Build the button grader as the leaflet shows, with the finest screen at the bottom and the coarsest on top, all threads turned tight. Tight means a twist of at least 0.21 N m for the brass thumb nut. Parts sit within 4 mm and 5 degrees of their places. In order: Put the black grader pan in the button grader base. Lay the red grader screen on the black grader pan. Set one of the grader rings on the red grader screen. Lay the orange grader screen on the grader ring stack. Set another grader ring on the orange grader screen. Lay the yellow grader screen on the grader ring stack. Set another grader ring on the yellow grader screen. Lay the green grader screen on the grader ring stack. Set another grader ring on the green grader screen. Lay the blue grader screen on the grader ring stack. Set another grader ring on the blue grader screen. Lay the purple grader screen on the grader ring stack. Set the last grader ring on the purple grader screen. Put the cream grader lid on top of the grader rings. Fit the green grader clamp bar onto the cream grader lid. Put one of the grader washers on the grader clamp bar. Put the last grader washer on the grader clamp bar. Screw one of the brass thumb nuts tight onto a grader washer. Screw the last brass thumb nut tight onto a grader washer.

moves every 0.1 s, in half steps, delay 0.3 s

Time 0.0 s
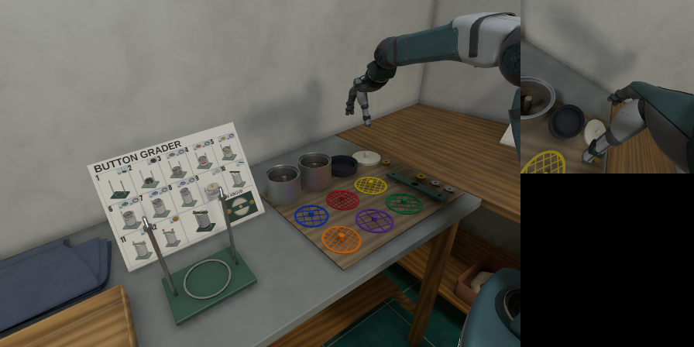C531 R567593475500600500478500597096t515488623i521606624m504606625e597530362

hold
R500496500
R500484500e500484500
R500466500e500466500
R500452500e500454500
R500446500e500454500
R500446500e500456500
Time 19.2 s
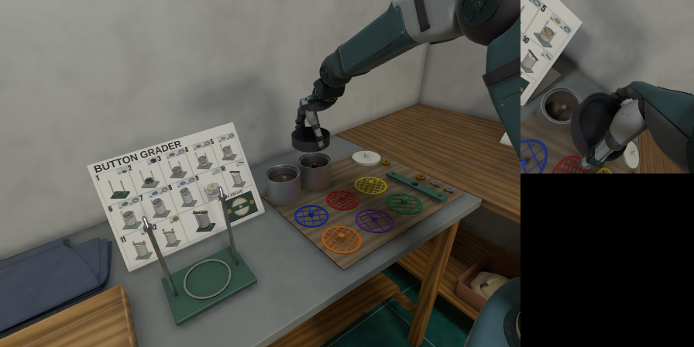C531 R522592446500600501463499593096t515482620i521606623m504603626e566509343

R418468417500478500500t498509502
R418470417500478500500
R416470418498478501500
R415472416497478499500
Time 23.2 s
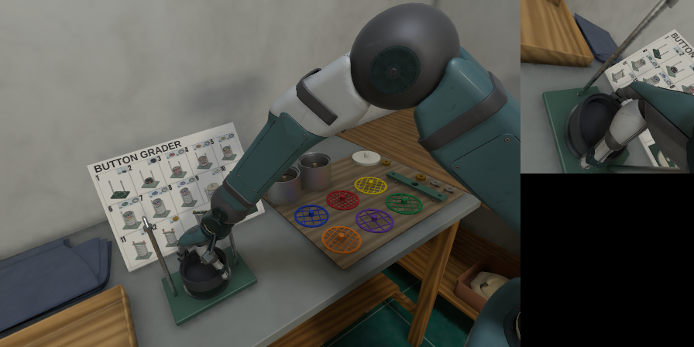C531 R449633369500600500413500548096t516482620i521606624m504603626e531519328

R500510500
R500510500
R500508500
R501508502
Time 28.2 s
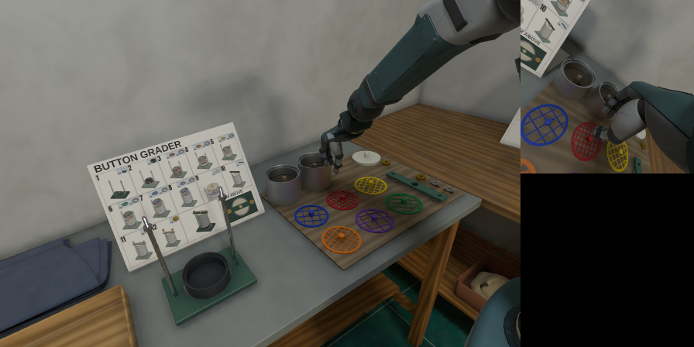C531 R540610432500600500471500596030t515524624i521569625m504569625e572505338

R505576502
R502562499
R499538498
R500516500
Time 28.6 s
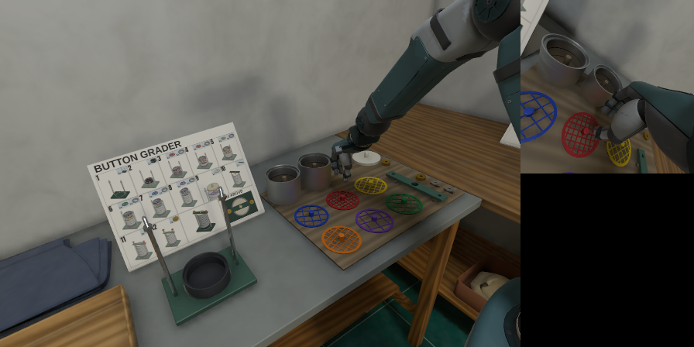C531 R546623437500600500477500597030t515524624i521569625m504569625e572511347

R500504500
R500500500500500500500
hold
R500508500
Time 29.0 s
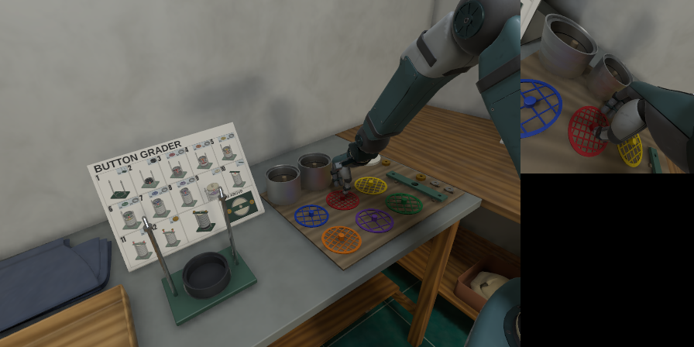C531 R546632437500600500476500597030t515524624i521569625m504569625e571515352

R501524502
R501538502t500502500i500499500
R501542502t500506499i499496500m500498500
R501530502t500502500i500499500m500499500
R500514500t500506499i500496499m500497499
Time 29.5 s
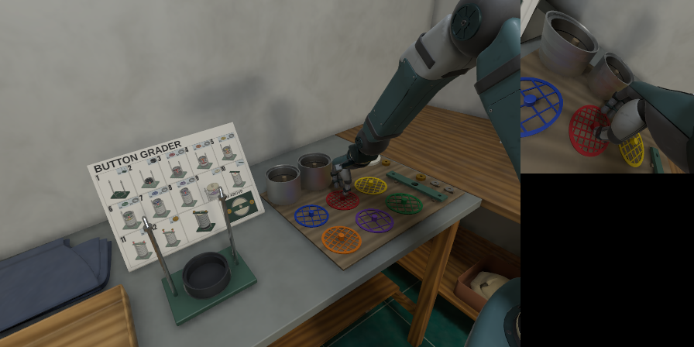C531 R546634437500600500476500597030t515524624i521569625m504569625e571516353

Rt499500500i500499500m500499500
Rt500505499i500496499m500498500
Rt500502501i500497501m500496501
Ri500497500
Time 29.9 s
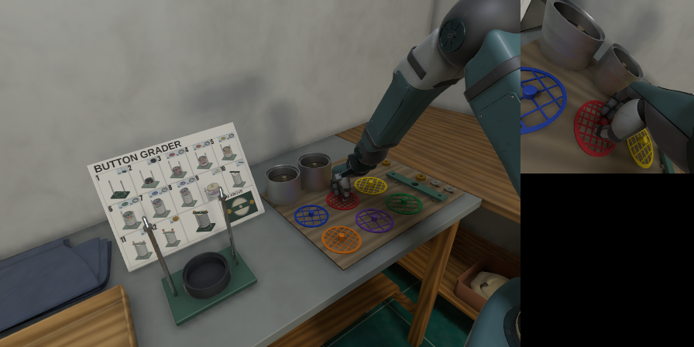C531 R546641437500600500477500597024t515528624i521566625m504568625e570519357

Rt500502501i500497501m500495500
Rt500504500i500495500m500494500
Rt500505500i500495500m500494500
Rt500505500i500494500m500494500
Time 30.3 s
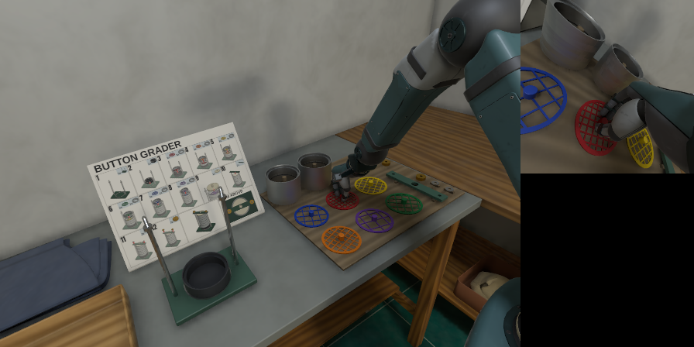C531 R546641437500600500477500597017t515531624i521562625m504564626e570519357

Rt500500499i500494500m500499500
Rt500505499i500497499m500498499
Rt501510497i499496498m500497498
Rt501512496
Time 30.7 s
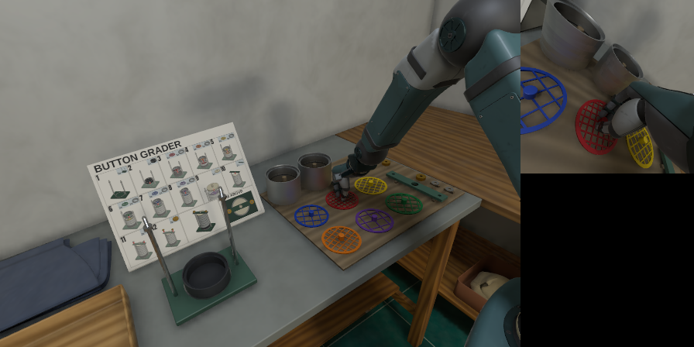C531 R546641437500600500477500597009t515534625i521558626m504558626e570519357

Ri499496498
Ri500493497m500495498
Rt500510497
hold
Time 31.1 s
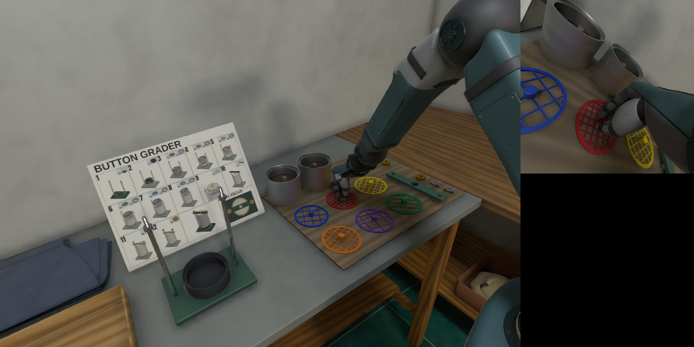C531 R546641437500600500477500597007t515535624i521557626m504558626e570519357

hold
R500480500
R497454499
R490424492500498500500
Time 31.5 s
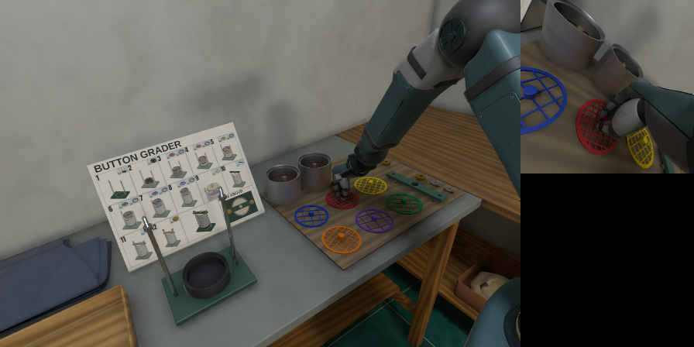C531 R546641437500600500477500597006t515536624i521556625m504558626e570519357

R476408482500494500500
R461402472500490500500
R450404463500488500500
R439410458500486500500t500511497m501494498
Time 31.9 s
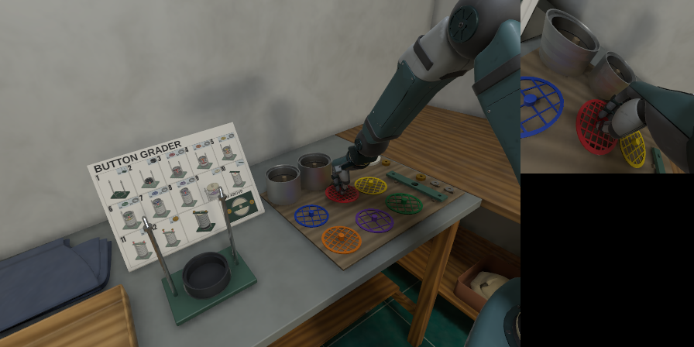C531 R546632437500600500476500597006t515536624i522556625m504558626e571514352

R430418453498484501500t500512497i499493498
R423428447498482501500t500514496m501493497
R419434445498480501500
R415438440500478500500i499492497
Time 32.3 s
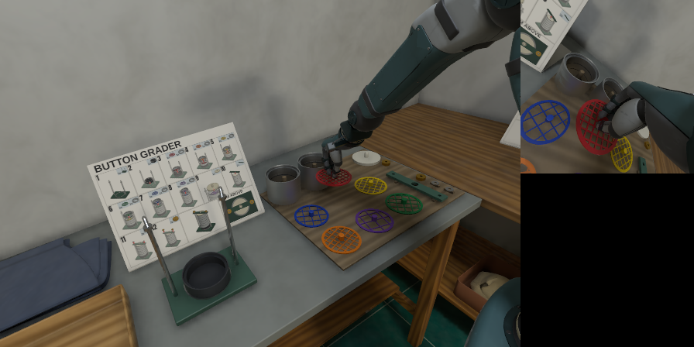C531 R536612430500600501468499595006t515536624i522556625m504558626e571505338

R411442440500478500500
R410448438498478501500
R408452439498478501500
R407454437498478501500
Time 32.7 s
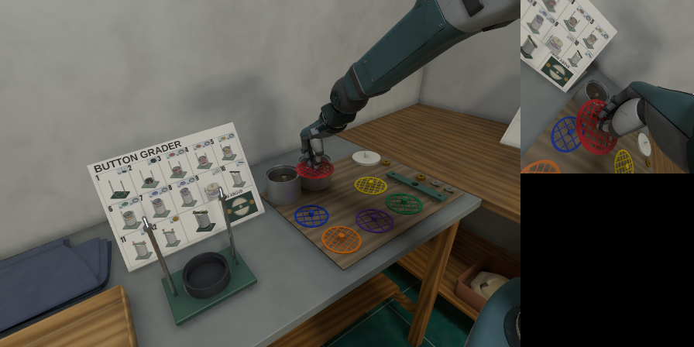C531 R521598419500600501455500589006t515536625i521556625m504558626e570500326

R406456435500478500500
R406458433500476500500
R404460434500476500500
R403462432498478501500
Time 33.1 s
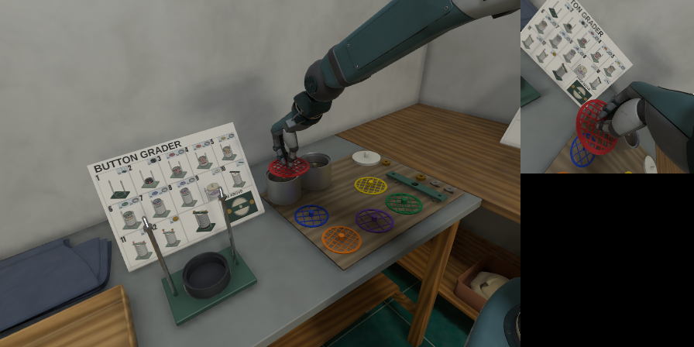C531 R503588406500600500442500581006t515536625i521555625m504558626e569498319

R403466432498478501500
R402470431501478502500
R402474431501478502500
R402484431500478500500
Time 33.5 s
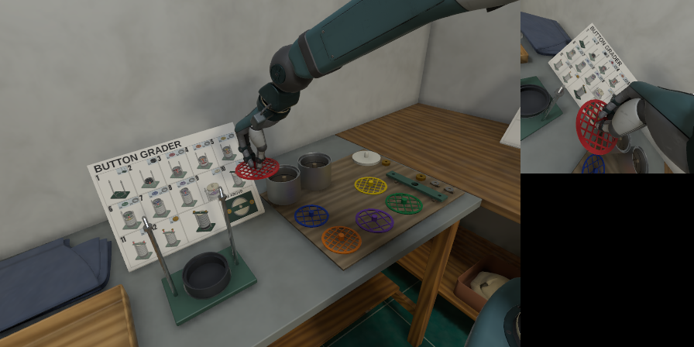C531 R484579393501600500429500570006t515536625i521555625m504558626e566498316

R405494432500478500500
R416514437498482501500
R433532449499486503500
R456556467
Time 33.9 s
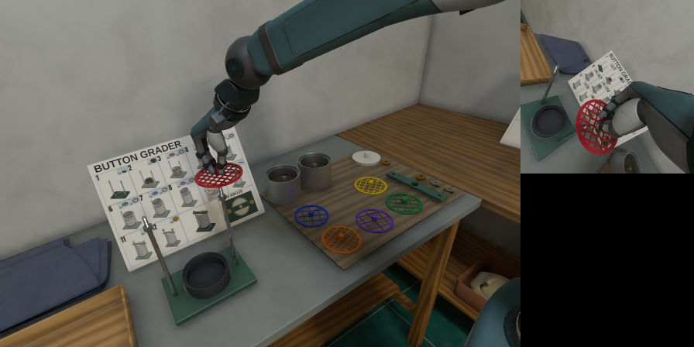C531 R464574380500600500418500558006t515536625i521555625m504558626e560500316

R476576482500496500500t500511496i499494498
R490598492500498500500t500509497i499495498m500494497
R497612497
R499616498i500495498
